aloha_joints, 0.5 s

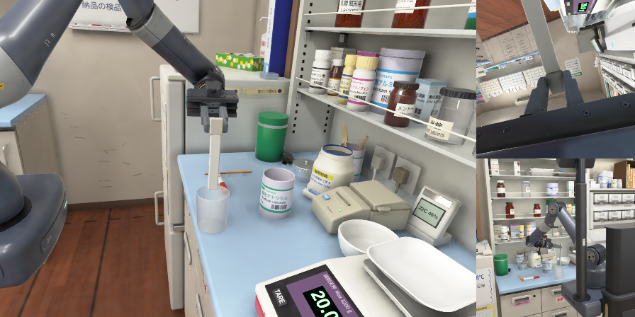R joints -29 50 77 -55 107 -43, 483 37 246, -10 -96 -26, 99 -10 0, 25. Torso joints 538. Camera 355 -556 425, 27 89 -38, 96 -26 6
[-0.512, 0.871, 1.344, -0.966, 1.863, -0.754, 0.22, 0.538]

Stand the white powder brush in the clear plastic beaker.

[-0.504, 0.982, 1.365, -0.964, 1.793, -0.646, 0.00, 0.538]
